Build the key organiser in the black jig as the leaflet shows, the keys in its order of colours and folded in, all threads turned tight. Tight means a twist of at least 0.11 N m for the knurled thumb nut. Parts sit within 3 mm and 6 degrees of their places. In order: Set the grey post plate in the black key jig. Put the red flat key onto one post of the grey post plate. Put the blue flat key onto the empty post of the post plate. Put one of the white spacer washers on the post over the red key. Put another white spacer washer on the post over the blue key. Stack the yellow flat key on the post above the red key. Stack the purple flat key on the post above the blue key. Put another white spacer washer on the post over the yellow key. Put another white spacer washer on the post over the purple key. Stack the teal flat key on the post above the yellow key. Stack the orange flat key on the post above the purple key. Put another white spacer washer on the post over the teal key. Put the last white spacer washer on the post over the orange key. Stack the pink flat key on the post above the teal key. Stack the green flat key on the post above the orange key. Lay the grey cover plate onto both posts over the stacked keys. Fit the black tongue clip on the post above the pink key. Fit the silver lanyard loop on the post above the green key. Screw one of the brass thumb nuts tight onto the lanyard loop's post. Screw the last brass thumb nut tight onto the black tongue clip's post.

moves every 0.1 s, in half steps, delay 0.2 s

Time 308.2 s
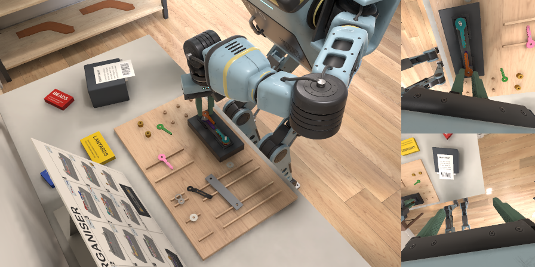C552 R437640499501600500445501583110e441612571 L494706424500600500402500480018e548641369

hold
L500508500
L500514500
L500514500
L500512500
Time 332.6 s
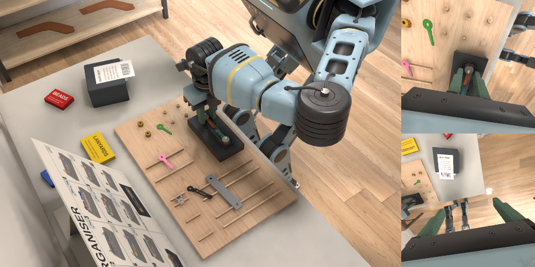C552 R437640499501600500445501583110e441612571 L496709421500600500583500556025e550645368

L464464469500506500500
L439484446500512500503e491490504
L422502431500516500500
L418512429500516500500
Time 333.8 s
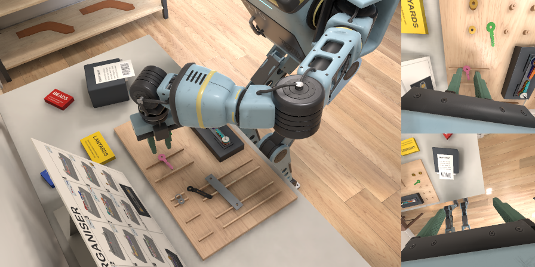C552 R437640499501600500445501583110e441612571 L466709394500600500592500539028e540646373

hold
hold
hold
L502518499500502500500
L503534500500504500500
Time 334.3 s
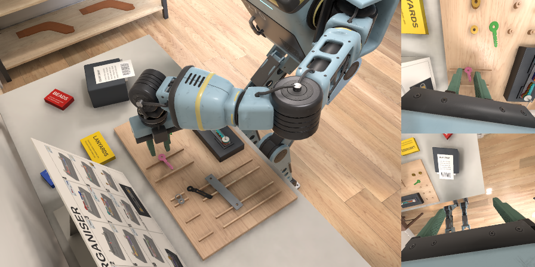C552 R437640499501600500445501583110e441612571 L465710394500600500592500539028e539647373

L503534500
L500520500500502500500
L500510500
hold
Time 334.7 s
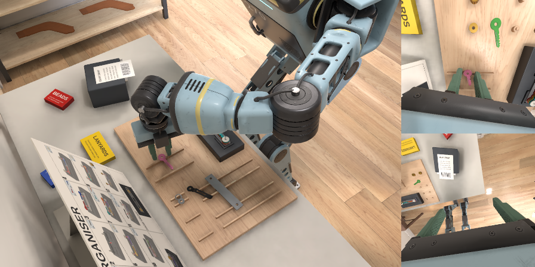C552 R437640499501600500445501583110e441612571 L466715394500600500593500537028e539650373

hold
L500500500500500500484
hold
hold
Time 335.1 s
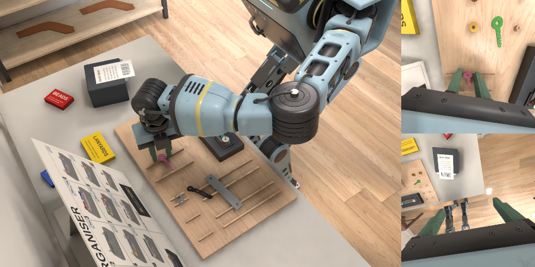C552 R437640499501600500445501583110e441612571 L466717394500600500593500537028e539650373

hold
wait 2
L504478502501490502500
L512458503503476500500
L528464504503446500500e525476486
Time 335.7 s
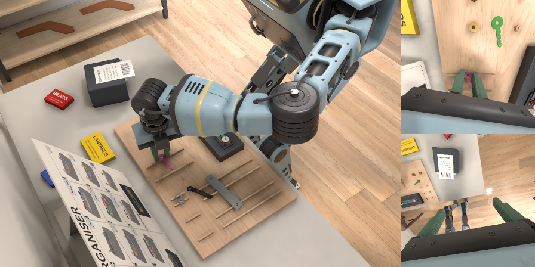C552 R437640499501600500445501583110e441612571 L466717394500600500593500537018e539650373

L542482509506418501500e541486479
L547488509508404501500e547494477
L549490508510400500500e550498477
L550490510510398497500e550492480
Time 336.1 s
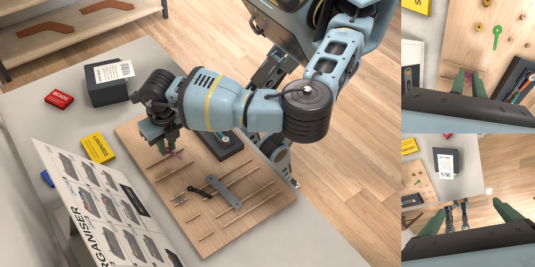C552 R437640499501600499445501583110e441612571 L471710395498600502573500569018e545647370

L550490510511400494500
L550488510511398494500
L550490510511398494500
L550490510512400493500e549494488
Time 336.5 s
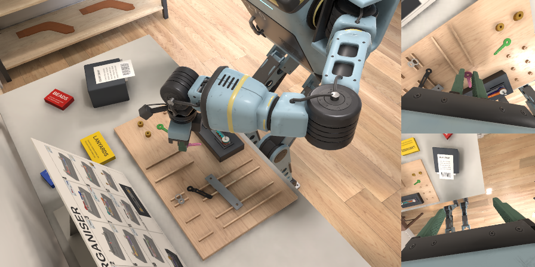C552 R437640499501600499445501583110e441612571 L482707397496600507506493600018e556645366

L549490508514400492500e550494490
L549490508513400490500e553498490
L547490509514402489500e554494492
L547488509513404488500
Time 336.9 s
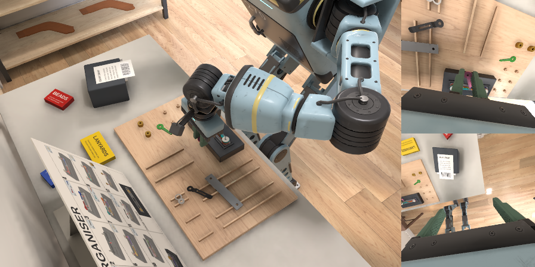C552 R437640499501600499445501583110e441612571 L493705399493599512436487576018e567645363

L544490509513410488500
L539492508512424489500
L529496505510440490500
L518502504508460494500
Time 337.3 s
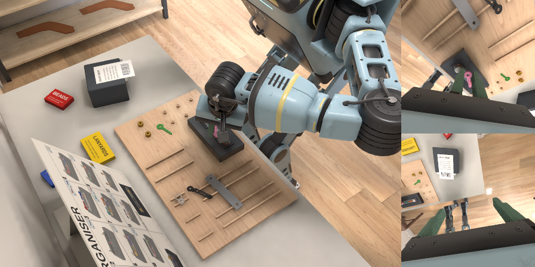C552 R437640499501600499445501583110e441612571 L503703401491598516402489514018e578644362

L510506503505478496500
L505504504502490499500
L501502502
hold
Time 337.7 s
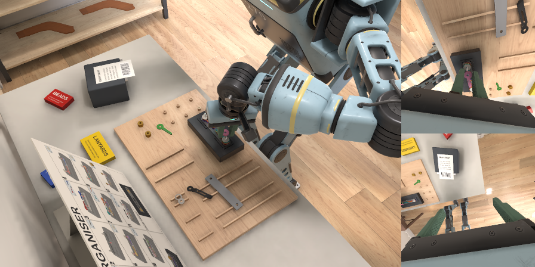C552 R437640499501600499445501583110e441612571 L508703402490598519402494481018e584645361

hold
hold
L500512500
L499522498
L499522498
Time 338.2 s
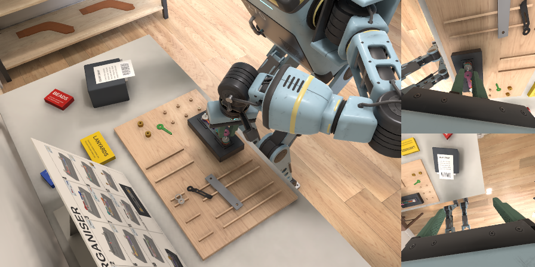C552 R437640499501600500445501583110e441612571 L508703402490598519402494479018e584645361

L500514500
L500506500
hold
hold
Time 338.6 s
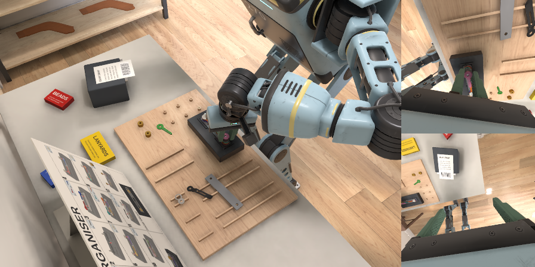C552 R437640499501600500445501583110e441612571 L508707402490598519402494479018e584647361

L500500500
L500502500
L500506500
L500510500e502496499
hold
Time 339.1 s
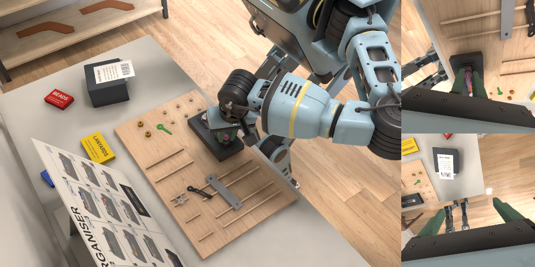C552 R437640499501600500445501583110e441612571 L508708402490598519402494479018e584647361

L500502500500502500510
hold
hold
hold
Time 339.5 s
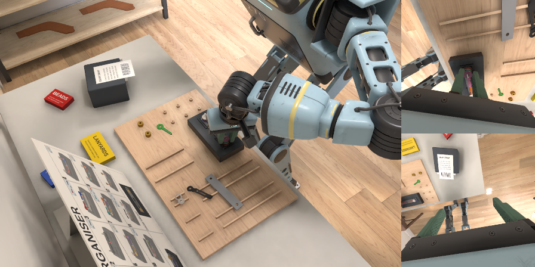C552 R437640499501600500445501583110e441612571 L508709402490598519402494480026e583647361

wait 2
L500476497500502500500
L496454495498510501500
L470464507492542506500
L443490524487574510500
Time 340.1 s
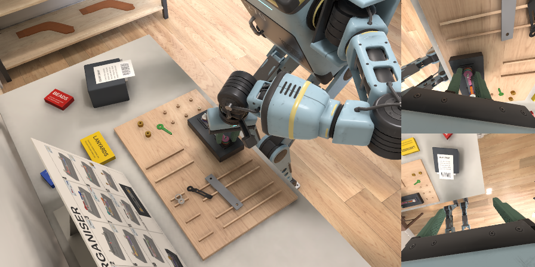C552 R437640499501600500445501583110e441612571 L508707402490598519402494481028e584646361

L426508531484590509500e400492511
L423514534484594509500e398492517
L424516535484594509500e397500526
L424518535485596506500e399506532
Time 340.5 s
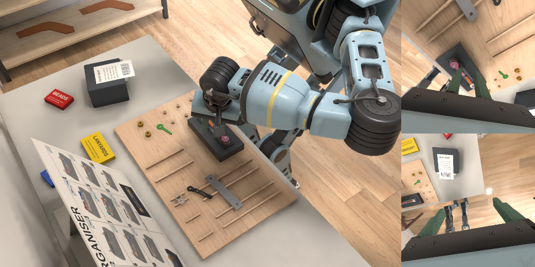C552 R437640499501600500445501583110e441612571 L497703406493599515405489528028e570644362

L424518535486596505500e405504537
L424516535488594504500e413502541
L427516533488592501500e418504544
L431516532490586500500e425506547
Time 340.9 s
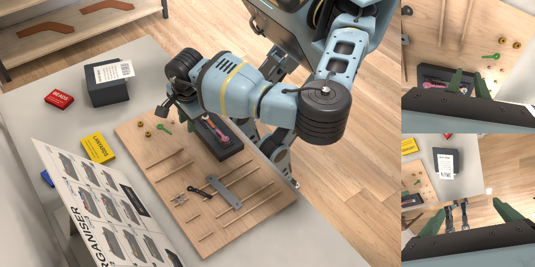C552 R437640499501600500445501583110e441612571 L481707413496600508448491585028e548644369

L443512528493572500500
L456508521494556502500
L471510512496536501500
L485512506497520500500
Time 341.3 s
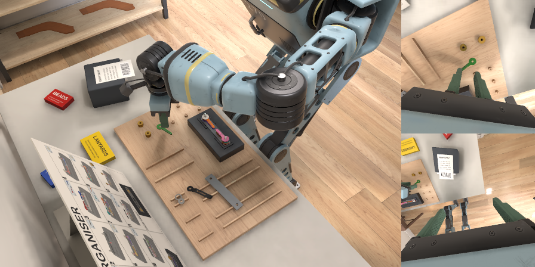C552 R436640499501600500445501583110e441612571 L466710420500600502508498600028e531645379

L494508502
L498502501500502500500
hold
hold
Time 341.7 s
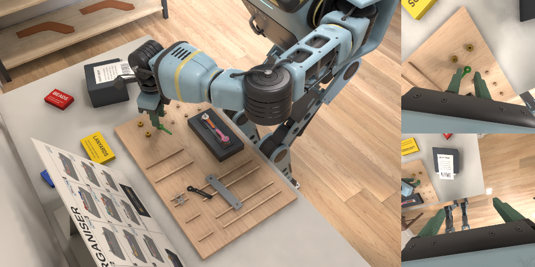C552 R437640499501600500445501583110e441612571 L462712422500600500526500597028e527647383

hold
L500518500
L502536499
L502536499
L499524498
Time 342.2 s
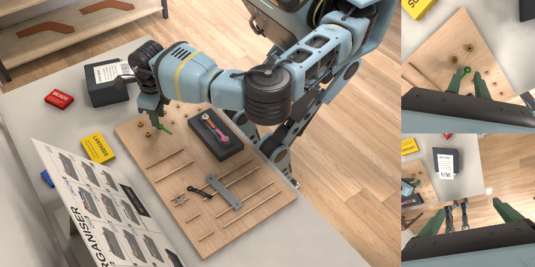C552 R437640499501600500445501583110e441612571 L462712422500600500526500596028e527648383

hold
L500504500
hold
L500502500500502500484
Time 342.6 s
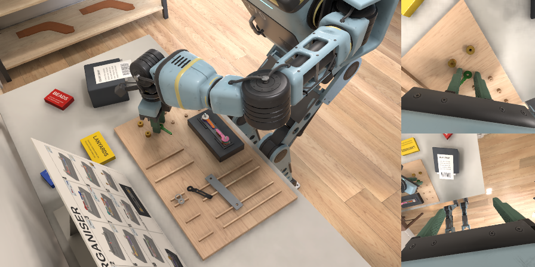C552 R437640499501600499445501583110e441612571 L462719422500600500526500596028e527651383

hold
L500502500500500500500
hold
hold
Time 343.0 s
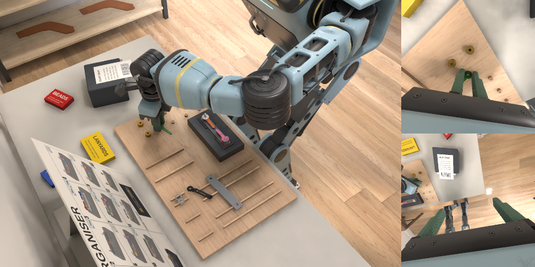C552 R437640499501600500445501583110e441612571 L462719422500600500527500596018e527651383

hold
L504478499e505478496
L513452500500504500500e510470490
L547442502500514500500e532468473
L585450503500522500500e554472459
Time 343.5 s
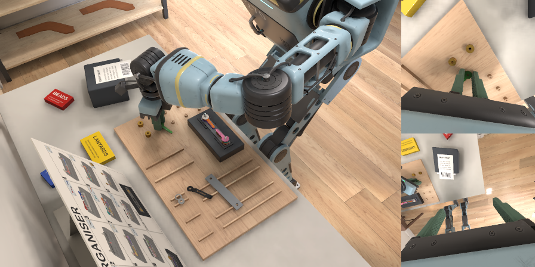C552 R436640499501600499445501583110e441612571 L462715422500600500527500596018e527649383

L601456501500528500500e569472452
L602470503500528497500e564478462
L587474502499524498500
L568482501500520500500
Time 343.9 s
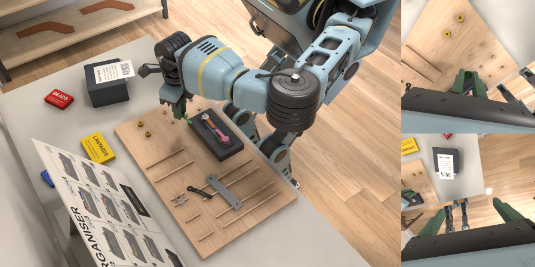C552 R437640499501600500445501583110e441612570 L480705423499600500543500590018e537643375

L547494502502514499500
L526502501500508497500
L510504500
hold
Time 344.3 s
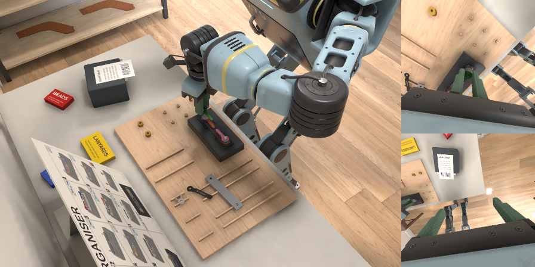C552 R437640499501600500445501583110e441612571 L493702423499600500554500584018e548640369

hold
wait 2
L501512502
L501522502
L500520500
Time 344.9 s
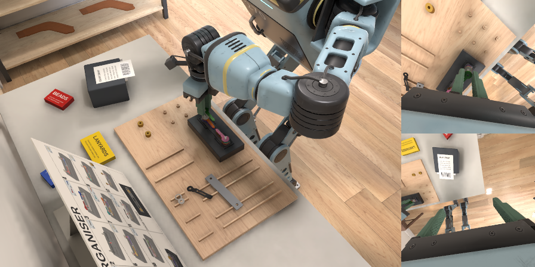C552 R437640499501600500445501583110e441612571 L494703423500600500555500584018e548641369

L500514500
L500508500
hold
hold
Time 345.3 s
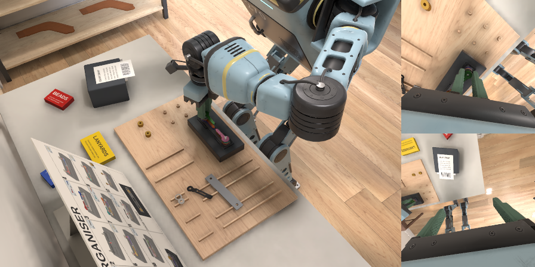C552 R437640499501600500445501583110e441612571 L494707423500600500555500584018e548643369

hold
L500508500
L500514500
L500512500
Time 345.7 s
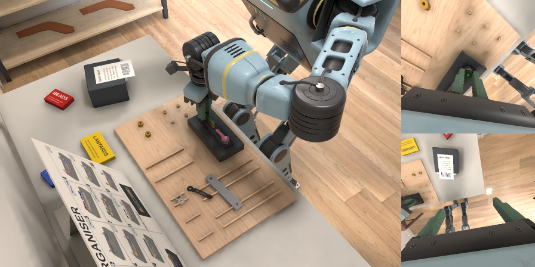C552 R437640499501600500445501583110e441612571 L494707423500600500555500584018e548643369

L500504500501500502510
hold
hold
hold
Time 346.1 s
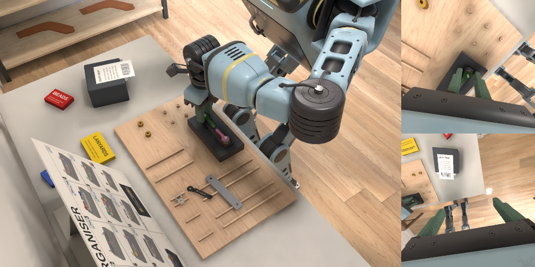C552 R437640499501600500445501583110e441612571 L494709423500600500555500584028e548644369

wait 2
L502476496
L504454485500502500503
L513464448500508500500e544480485
L523490407500514500500e576494475
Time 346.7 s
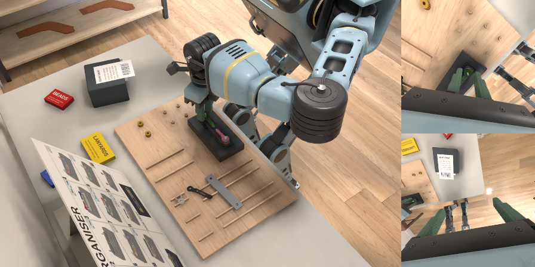C552 R437640499501600500445501583110e441612571 L494707423500600500555500584028e549644369

L530506387500516500500
L530512384500516500500
L530522384499516498500
L527516384497516500500
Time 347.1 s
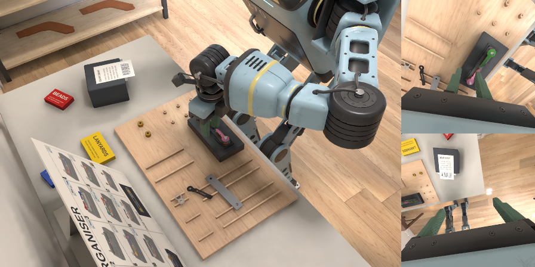C552 R437640499501600500445501583110e441611571 L499703403499600500563500578031e563642364

L528516388499516498500
L529514395500516500500e550504497
L522512413498514501500
L517510430498510501500
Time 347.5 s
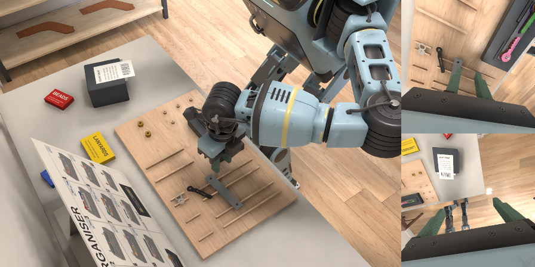C552 R437640499501600499445501583110e441611571 L506707378500600500572500570031e579646362

L509508456500506500500
L506512475
L501508492
hold
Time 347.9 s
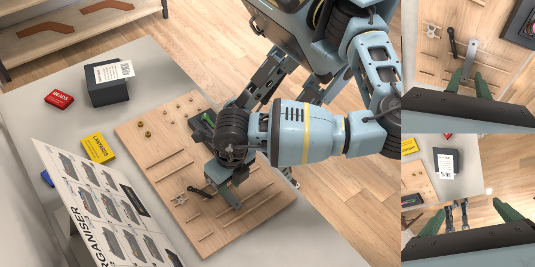C552 R437640499501600499445501583110e441612571 L509710365500600501576500565031e585647361

hold
L500500500
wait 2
L500516500
L498532501
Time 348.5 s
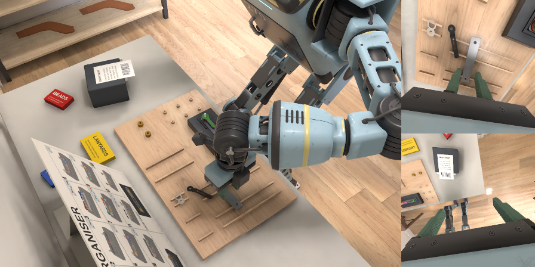C552 R437640499501600500445501583110e441612571 L509710364500600500576500565031e586647361

L500534503
L500522500
L500510500
L500504500
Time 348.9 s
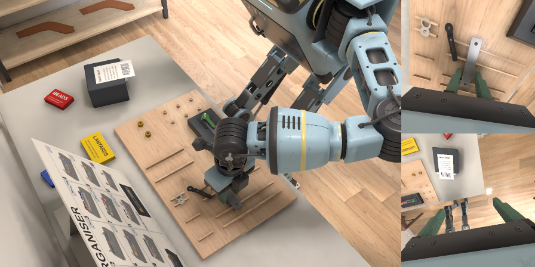C552 R437640499501600500445501583110e441612571 L509716364500600500576500565031e585649361

hold
L500500500500500500469
hold
hold
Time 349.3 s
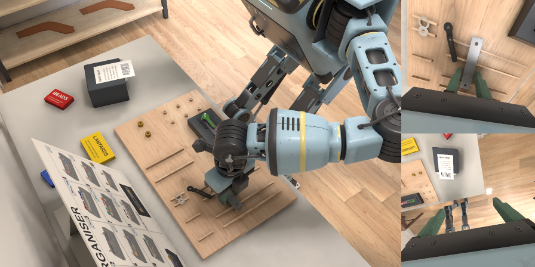C552 R437640499501600500445501583110e441612571 L509717364500600500576500565031e585649361

hold
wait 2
L500474503
L500452513500502500500
L495450549500504500500e493476500
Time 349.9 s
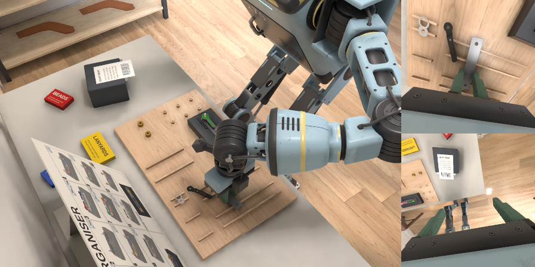C552 R437640499501600500445501583110e441612571 L509717364500600500576500565021e585649361

L490460586500506500500
L488472607499508498500
L486480614500508500500
L486484611500508500500e450484503
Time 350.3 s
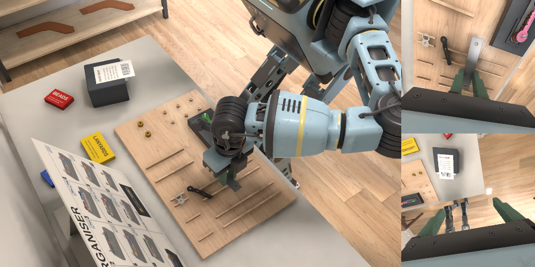C552 R437640499501600500445501583110e441612571 L508707374500600500578500563021e583645361

L489486604502508499500
L491486587502506499500
L494492568502504499500
L494498542501504502500
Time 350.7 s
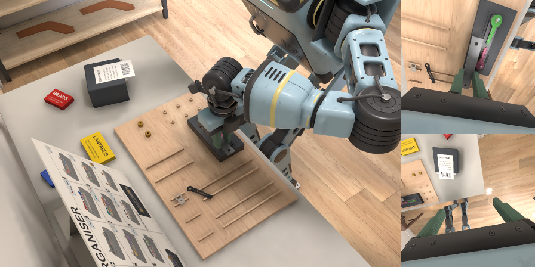C552 R437640499501600499445501583110e441611571 L505703398500600499582501558021e572642362

L497506525
hold
L500502503
hold
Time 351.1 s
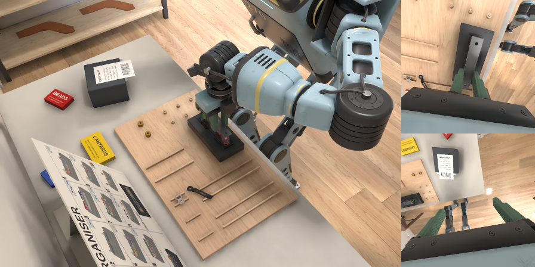C552 R437640499501600500445501583110e441612571 L504703409500600500583501555021e566642363

hold
hold
L500512500
L500522500
L500520500
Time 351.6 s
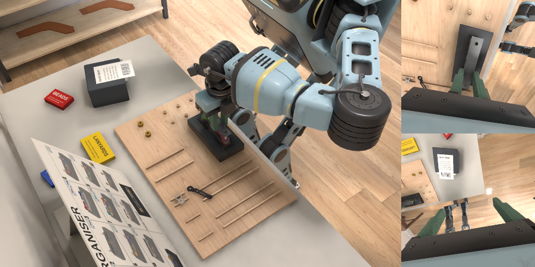C552 R437640499501600500445501583110e441611571 L504703409499600500583501555021e565642363

L500514500
hold
hold
hold
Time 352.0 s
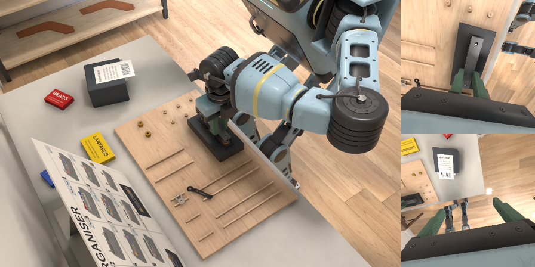C552 R437640499501600500445501583110e441611571 L504707409500600500583500555021e565644363

L500506500
L500512500
L500510500
L500504500500500500510
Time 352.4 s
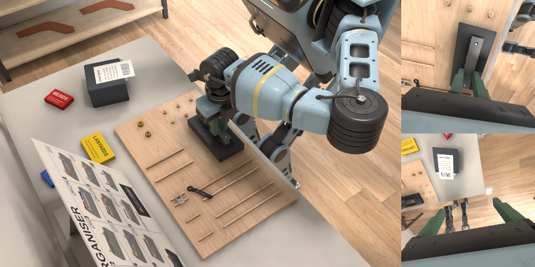C552 R437640499501600500445501583110e441611571 L504708409499600500583501556021e565645363

hold
hold
hold
hold
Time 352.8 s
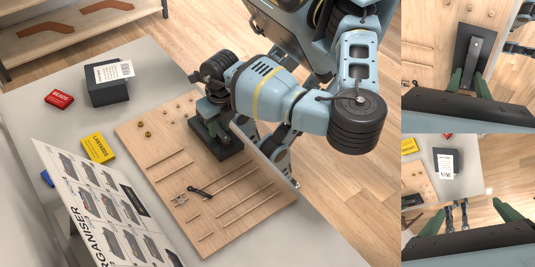C552 R437640499501600500445501583110e441612571 L504709409499600500583501556031e565646363

hold
L499474498500496500500e503480500
L498452494499486498489
L495460481499454498500
L493484468500422497500
L491498459499406498500e510496497
